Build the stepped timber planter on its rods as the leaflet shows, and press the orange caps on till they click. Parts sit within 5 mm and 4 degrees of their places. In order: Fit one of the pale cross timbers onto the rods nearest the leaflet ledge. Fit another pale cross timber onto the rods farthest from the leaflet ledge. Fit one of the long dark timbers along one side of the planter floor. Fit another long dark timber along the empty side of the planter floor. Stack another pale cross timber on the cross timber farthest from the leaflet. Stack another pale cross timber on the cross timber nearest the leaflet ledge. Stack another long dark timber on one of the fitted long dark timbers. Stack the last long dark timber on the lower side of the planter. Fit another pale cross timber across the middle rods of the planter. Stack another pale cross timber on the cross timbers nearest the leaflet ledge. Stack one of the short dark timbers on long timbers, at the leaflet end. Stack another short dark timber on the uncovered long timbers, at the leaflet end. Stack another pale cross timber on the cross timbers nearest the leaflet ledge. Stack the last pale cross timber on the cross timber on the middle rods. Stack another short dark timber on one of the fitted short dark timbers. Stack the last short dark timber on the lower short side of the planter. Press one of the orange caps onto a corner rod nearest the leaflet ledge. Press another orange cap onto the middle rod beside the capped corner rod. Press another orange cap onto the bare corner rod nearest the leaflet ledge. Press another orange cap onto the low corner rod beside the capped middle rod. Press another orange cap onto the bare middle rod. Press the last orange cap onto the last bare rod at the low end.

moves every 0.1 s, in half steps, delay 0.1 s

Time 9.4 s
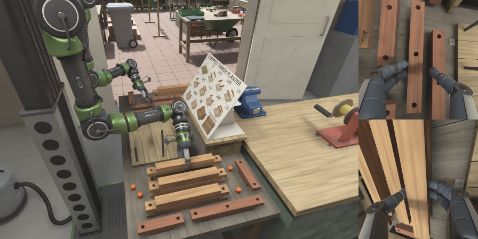C536 R508677418508595470477531592033t500476644i512526646m488526646e423620412 L451681557542591498520489403043t500531646i512471646m488471646e383618500

R496376500
R491374505499492498500
R484374509497484499500
R468380516496468497500
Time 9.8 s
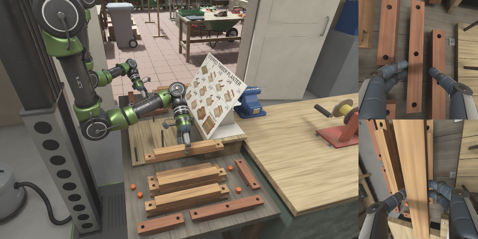C536 R507652419509595471474531592033t500476644i512526646m488526646e422620411 L451681557542591498520489403043t500531646i512471646m488471646e383618500

R453390526495452496500
R445416537494440494500
R449442549496432493500
R462468567498430497500
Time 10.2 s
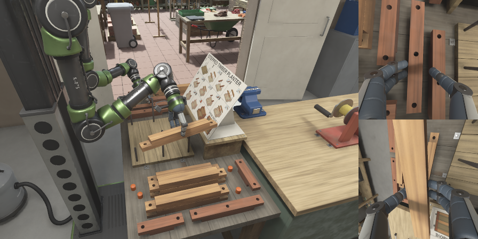C536 R500634424520594472450534579033t500476644i512526646m488526646e413620405 L451681557542591498520489403043t500531646i512471646m488471646e383618500

R477486586500430500500
R492502605502430503500
R503510617503430505500
R512518628504430507500
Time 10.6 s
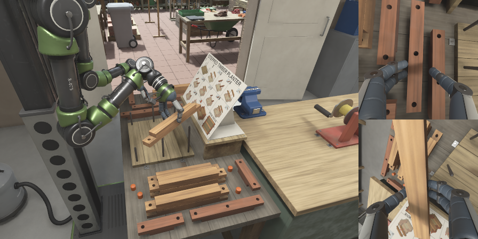C536 R496632437530594481424535555033t500476644i512526646m488526646e411619401 L450680557542591498520489403043t500531646i512471646m488471646e383618500

R516522635504430507500
R520526640503430510500
R524528642501432511500
R527528640500436509500
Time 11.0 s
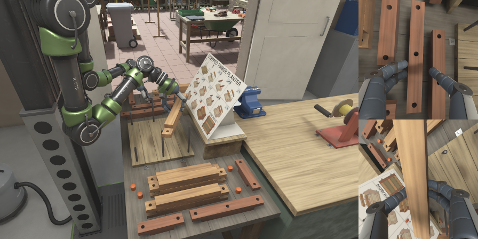C536 R499636464529596497405530513033t500476644i512526646m488526646e417620407 L451681557542591498520489403043t500531646i512471646m488471646e383618500

R527530631500440509500
R521534600501454506500t500530487
R514536566500470504500
R507526533501484502500
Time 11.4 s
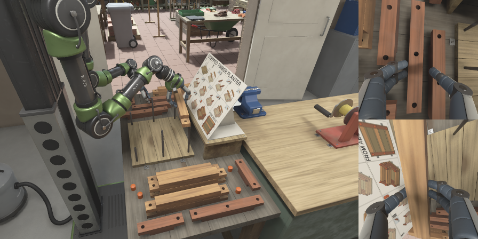C536 R503642486524597504405525480033t500476644i512526646m488526646e423620415 L451681557542591498520488403043t500531646i512471646m488471646e383618500

hold
hold
hold
hold
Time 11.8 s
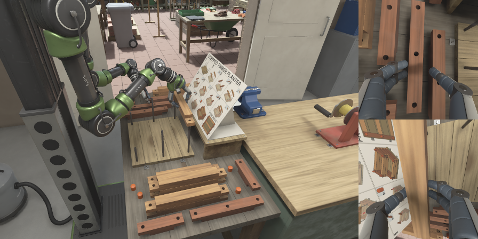C536 R504644488524597506406525476033t500476644i512526646m488526646e424620415 L451681557542591498520489403043t500531646i512471646m488471646e383618500

R499506498502500503500
R497514499501500506500
R497520499
R497522499 L497498499
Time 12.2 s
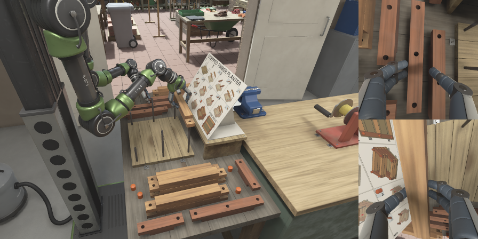C536 R504646489522597507406523476033t500476644i512526646m488526646e424620415 L451681557542591498520488403043t500531646i512471646m488471646e383618500

R499522498
R499518498
R498512497
hold
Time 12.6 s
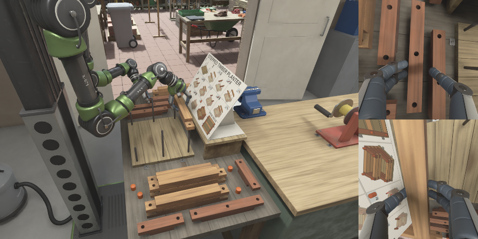C536 R504650489521598506405522476033t500476644i512526646m488526646e424620415 L450681557542591498520488403043t500531646i512471646m488471646e383618500

hold
hold
R497522499
R497548499499500498500
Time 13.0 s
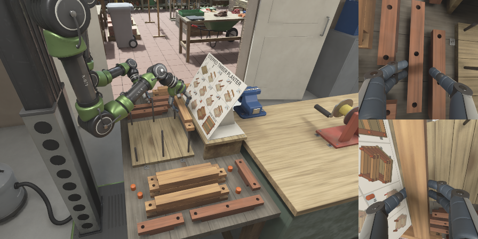C536 R504652488521598507405522476033t500476644i512526646m488526646e423620414 L450681557542591498520488403043t500531646i512471646m488471646e383618500

R497580499
R498598501
R497606499
R497604499
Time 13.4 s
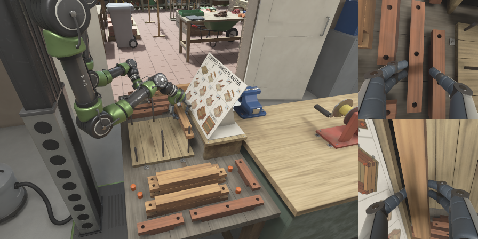C536 R504668489521598506406522476033t500476644i512526646m488526646e422620413 L451681557542591498520488403043t500531646i512471646m488471646e383618500

R496592497
R496578497
R499562498
R502548499
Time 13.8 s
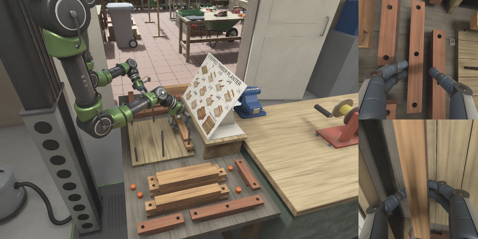C536 R504682489522597506406522476033t500476644i512526646m488526646e423620413 L451681557542591498520489403043t500531646i512471646m488471646e383618500

R503536501
R502526499
R500516500
R502506499499500498500
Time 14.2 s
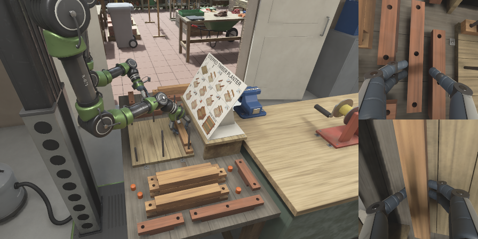C536 R504689489521597506406522476033t500476644i512526646m488526646e424620415 L450681557542591498520488403043t500531646i512471646m488471646e383618500

hold
Ri500471488m500471488
hold
R502500499t500523492i500477492m500477492
Rt500508498i500492498m500492498
R502498499t500499500i500501500m500501500
R502496499t500498500i500502500m500502500
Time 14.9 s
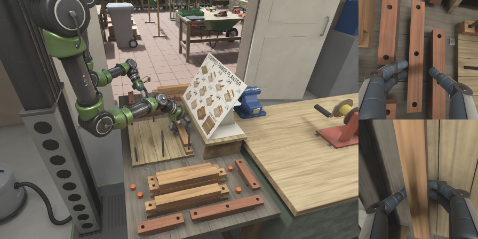C536 R504689489522597505406523476036t500475644i512528647m488528647e424620415 L450680557542591498520488403043t500531646i512471646m488471646e383618500

R500490500t500497500i500502500m500502500
R499474498t500496500i500503500m500503500
R499454498t500489501i500509500m500509500
R499424498t500490501i500509500m500509500
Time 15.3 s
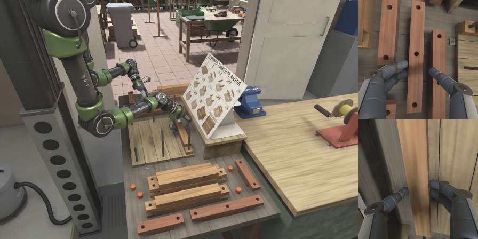C536 R504686489522597505406522476044t500471645i512533647m488533647e423620414 L451681557542591498520488403043t500531646i512471646m488471646e383618500

R501394502t500488501i500506500m500506500
R503376501t500490500
R500376496t500496500
R499378482502506499500
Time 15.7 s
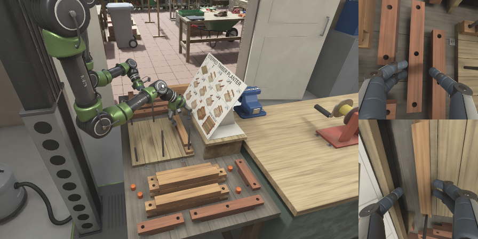C536 R505666489522597506406523476062t500459645i512538647m488538647e422620413 L451681557542591498520488403043t500531646i512471646m488471646e383618500

R498384464503514496500t500501500
R500406429506530490500
R503434398508542486500t500501500
R504470372509554484500
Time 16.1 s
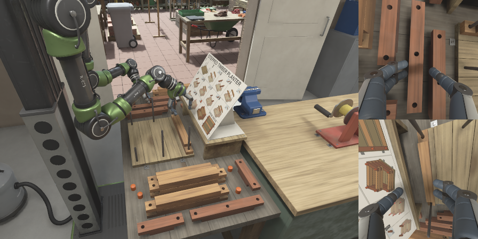C536 R505650481526596505405527487061t500460645i512538647m488538647e421620411 L451681557542591498520488403043t500531646i512471646m488471646e383618500

R507498359508558482500
R505520353505562484500
R505528353503562489500
R506532355503562496500
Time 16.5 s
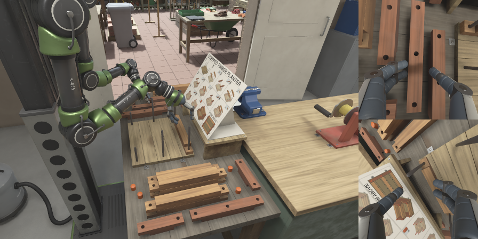C536 R507650453537593498411536527061t500460645i512538647m488538647e409619400 L450680557542591498520488403043t500531646i512471646m488471646e383618500

R507534356501562502500
R507538356502562508500
R508538354505560513500
R508540354507560517500
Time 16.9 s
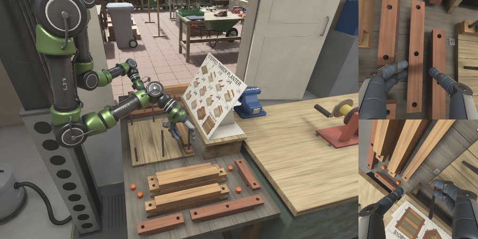C536 R508655430532594488423533555061t500460645i512538647m488538647e405618400 L450680557542591498520488403043t500531646i512471646m488471646e383618500

R508542354511560519500
R508542354514560522500
R506544355520560523500
R507544356522558522500
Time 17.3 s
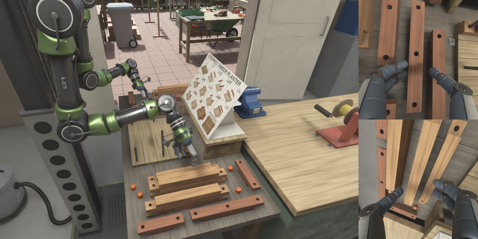C536 R509663405515598487445519581061t500460645i512538647m488538647e406619406 L450680557542591498520488403043t500531646i512471646m488471646e383618500

R507544364522554520500
R505544394519542514500
R501542428513528511500
R500530463
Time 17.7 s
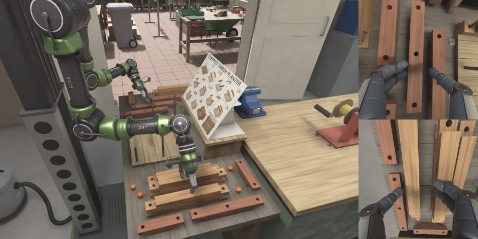C536 R510670383502600498471502596061t500460645i512538647m488538647e417620410 L451680557542591498520489403043t500531646i512471646m488471646e383618500

hold
hold
hold
hold
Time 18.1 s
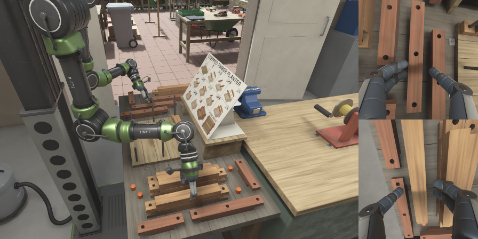C536 R510673380500600500475500597061t500460645i512538647m488538647e421620410 L450680557542591498520489403043t500531646i512471646m488471646e383618500

R497512499t500504500i500496500m500496500
R497526499502500499500t500505500i500495500m500495500
R496536500t500505500i500495500m500495500
R497540499t500505500i500495500m500495500
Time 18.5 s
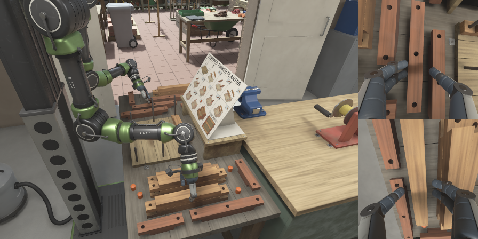C536 R510677380500600500475500597052t500465645i512534647m488534647e421620410 L451680557542591498520489403043t500531646i512471646m488471646e383618500

R498536501t500505500i500495500m500495500
R498528501t500505500i500495500m500495500
R498516501t500505500i500494500m500495500
Rt500505500i500494500m500494500
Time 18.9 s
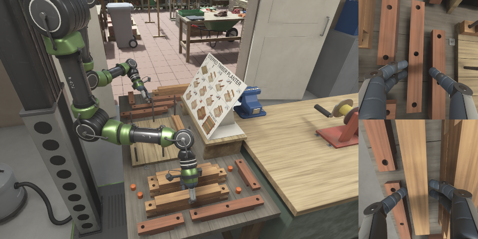C536 R510682380500600500475500597043t500470645i512529647m488529647e421620410 L451680557542591498520489403043t500531646i512471646m488471646e383618500

Rt500505500i500494500m500494500
Rt500505500i500494500m500494500
Rt500506499i500495499m500495499
Rt500519493i500485495m500486495
Rt500530486i500476491m500476491
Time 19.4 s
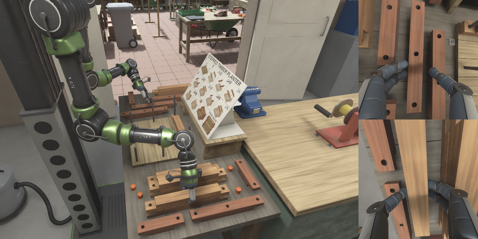C536 R510683380500600500475500597033t500474645i512524647m488524647e421620410 L451680557542591498520489403043t500531646i512471646m488471646e383618500

Rt500534483i500473489m500474489
Ri500472489m500472489
R497494499
R497474499t500532485
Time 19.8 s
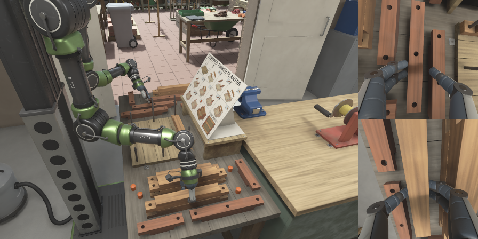C536 R510683380500600500475500597031t500476644i512524647m488524647e421620410 L451680557542591498520489403043t500531646i512471646m488471646e383618500

R497448499
R500416500
R500392500
R498378501
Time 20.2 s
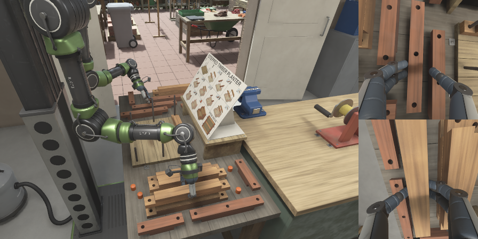C536 R510671380500600500475500597031t500476644i512524647m488524647e421620410 L451680557542591498520489403043t500531646i512471646m488471646e383618500

R498374501
R497374502499500498500
R496376505498498497500
R485380522495490491500
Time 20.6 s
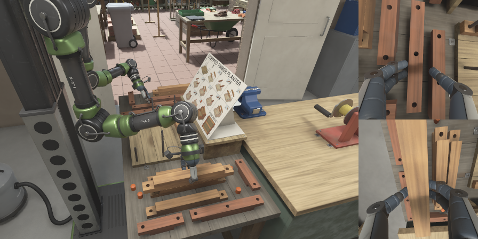C536 R510651380501600500474500597031t500476644i512524647m488524647e423620410 L451680557542591498520489403043t500531646i512471646m488471646e383618500

R471390543491480484500
R453424572487468473500
R438462594485458465500
R428496609487450459500
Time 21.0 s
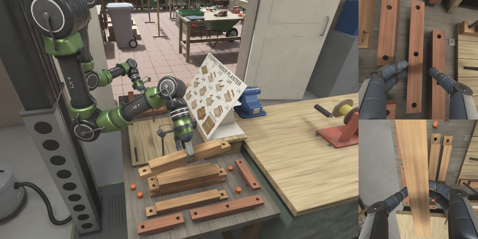C536 R504634391516598494459512590031t500476644i512524647m488524647e410619410 L451681557542591498520489403043t500531646i512471646m488471646e383618500

R423514616488446458500
R419526618495442462500
R417532619499442469500
R416534617502440478500
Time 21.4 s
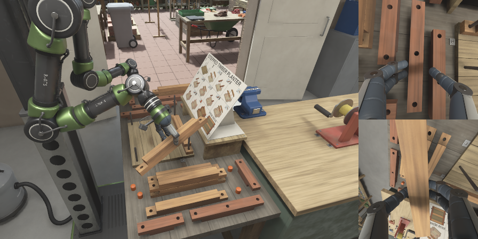C536 R491637412540592498436529571031t500476644i512524647m488524647e380609393 L450680557542591498520488403043t500531646i512471646m488471646e383618500

R416536617504440486500
R414536616503440498500
R411536616501442506500
R408534615496442514500
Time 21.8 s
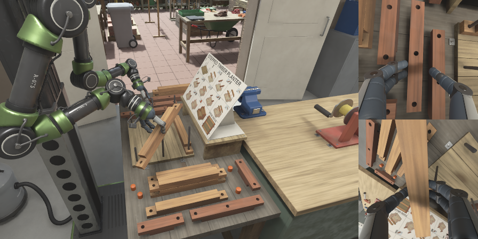C536 R477642431543589512419533548031t500476644i512524647m488524647e381602370 L450680557542591498520489403043t500531646i512471646m488471646e383618500

R408532615493442520500
R408532615487444526500
R405532614481444531500
R404532612473446533500t500531485i500471488m500472488
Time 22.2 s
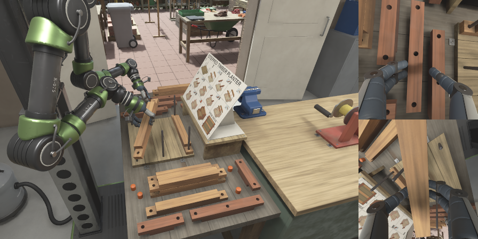C536 R459648453524595518403522512031t500476644i512524647m488524647e408606361 L451680557542591498520489403043t500531646i512471646m488471646e383618500

R406532607469448535500
R419540593471454530500
R434548575474462523500
R456554549483476514500
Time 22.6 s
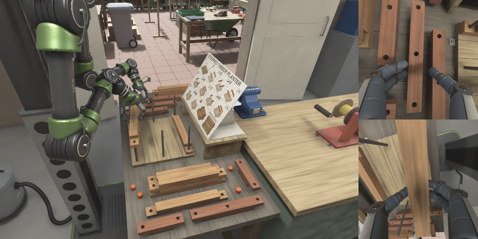C536 R444655469503600505402504481031t500476644i512524647m488524647e417614379 L450681557542591498520489403043t500531646i512471646m488471646e383618500

R475550525491488509500
R489532509496496505500
R497514502499498503500
R498502501
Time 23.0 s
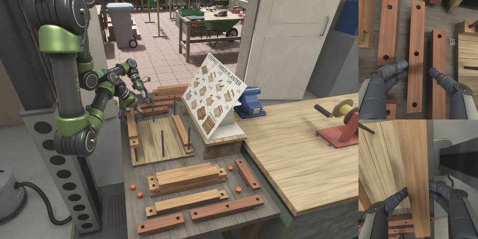C536 R441662473499600500403499475031t500476644i512524647m488524647e418616383 L450680557542591498520489403043t500531646i512471646m488471646e383618500

hold
hold
R502506499499500503500 L498516501502500499500
R502512499497500504500 L498532501
R501518497 L498548501
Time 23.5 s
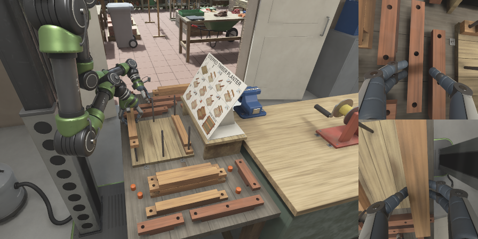C536 R441663473498600500403498475031t500476644i512524647m488524647e418616383 L450681557542591498520489403043t500531646i512471646m488471646e383618500

R499522498 L498550501
R499524498 L498546501
R500524500 L498536501
L497522499
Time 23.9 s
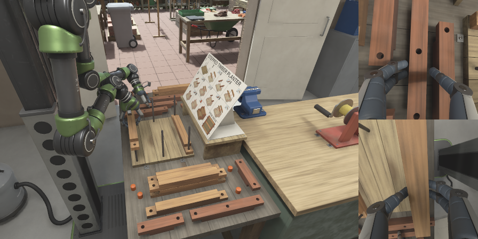C536 R441667472497600499403497475031t500476644i512524647m488524647e417616383 L450690557542591499520489403043t500531646i512471646m488471646e384618502

R499506498 L499510498
hold
hold
hold
